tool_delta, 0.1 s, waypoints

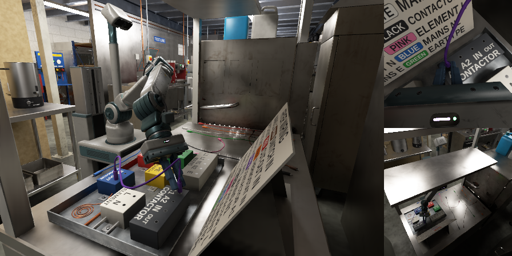R -32 275 455, 39 76 -52, -80 0 -60, 11. Base. Camera 356, 0 28 96, 100 -1 0

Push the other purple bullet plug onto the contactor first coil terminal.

R492500514500499500489
